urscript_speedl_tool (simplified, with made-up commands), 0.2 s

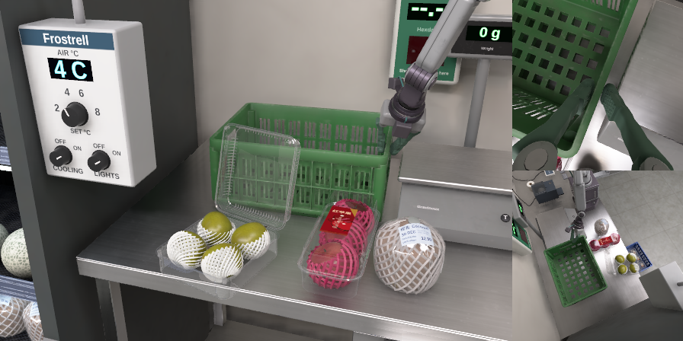R 288 433 1066, -8 85 52, 98 17 -14, 11. Camera 598, 0 42 91, 100 1 0

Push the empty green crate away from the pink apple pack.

speedl(in_tool([0.049, -0.118, 0.052, 0.00, 0.00, 0.00]), a=5)
rq_move(229)
